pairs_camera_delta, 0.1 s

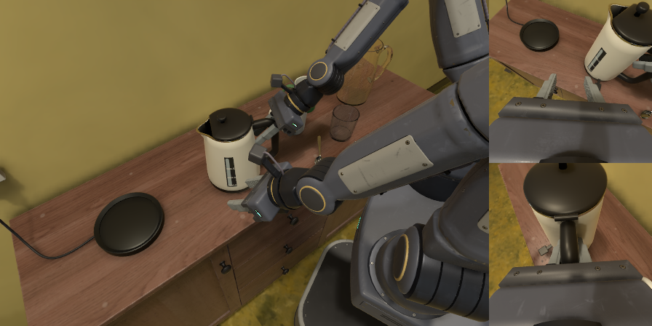R 38 -73 777, -68 57 47, -19 -75 63, 24. L -3 65 610, -56 14 82, 57 -65 50, 55. Camera 1498, -5 -63 -77

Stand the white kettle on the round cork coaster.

R: position x=+0 y=+1 z=+1 rotation rx=+0.3 ry=+0.3 rz=-0.3 grip=+28 | L: position x=+9 y=-3 z=+10 rotation rx=-0.5 ry=+0.8 rz=-0.7
